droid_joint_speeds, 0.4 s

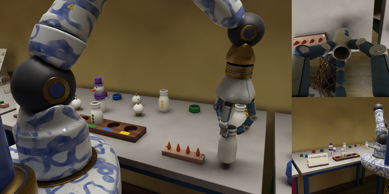R joints 39 30 -38 112 33 50 54, 229 -386 116, 11 5 -99, -87 -48 -12, 28, tips 0 -19 145, 21 12 146, -19 12 145. Torso joints 473. Base. Camera -333 -240 392, 94 12 -31, 11 -99 -4

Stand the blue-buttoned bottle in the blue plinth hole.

[-0.35, -0.26, 0.06, 0.03, -0.29, 0.04, -0.07, 0.91, 0.000, 0.000, 0.000, 0.000, 0.000, 0.000, 0.000, 0.000, 0.000, 0.000, 0.000, 0.000, 0.000]
